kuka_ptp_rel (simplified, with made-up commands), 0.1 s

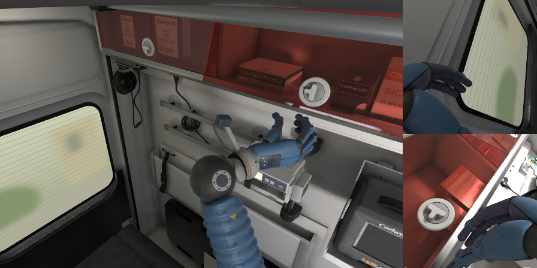R joints 90 56 -33 88 -14 -88 126, 705 -761 1781, 86 -50 13, -50 -86 3, 34, tips 14 15 145, 23 64 141, 6 64 141, -10 69 137. L joints 124 32 -88 66 88 -89 33, 837 242 1601, 0 0 -100, -100 0 0, 116, tips 15 27 139, 23 -111 142, 6 -111 142, -10 -112 137. Torso joints 471. Camera 215 -508 2058, 85 -10 -53, -11 -99 1

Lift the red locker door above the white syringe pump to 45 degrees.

R: PTP_REL {A1 -0.10, A2 -0.51, A3 -0.50, A4 -2.35, A5 -2.52, A6 4.09, A7 2.84}
R: GRIP(37.0)
L: PTP_REL {A1 -0.03, A2 0.16, A3 0.02, A4 0.00, A5 0.00, A6 0.02, A7 -0.08}
